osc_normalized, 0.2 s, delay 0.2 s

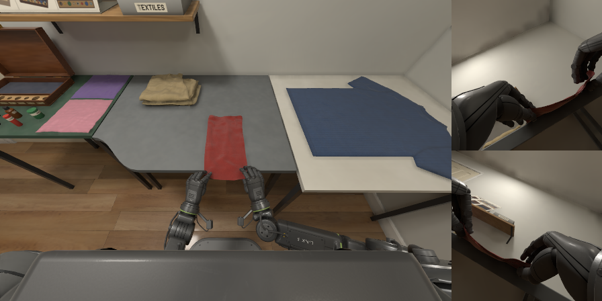R 389 -64 12, 87 35 -34, 36 0 93, 13, tips 12 27 104, 18 52 106, 3 52 105, -11 52 102, -23 54 92. L 380 68 11, 87 -34 -35, -37 1 -93, 0, tips 14 -33 106, 21 -43 106, 1 -41 107, -11 -39 102, -24 -40 91. Base. Head 0 54. Camera 123 -1 528, 58 0 -81, 0 -100 0

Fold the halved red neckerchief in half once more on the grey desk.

[-0.009, 0.064, 0.003, 0.000, 0.000, 0.000, 0.68, 0.000, 0.000, 0.000, 0.000, 0.000, 0.000, 0.000, 0.000, 0.000, 0.000, 0.000, 0.000, 0.000, 0.000, 0.000, 0.000, 0.000, 0.000, 0.000, 0.000, 0.000, 1.00, 0.000, 0.000, 0.000, 0.000, 0.000, 0.000, 0.000, 0.000, 0.000, 0.000, 0.000, 0.000, 0.000, 0.000, 0.000, 0.000, 0.000, 0.000, 0.000, 0.000]
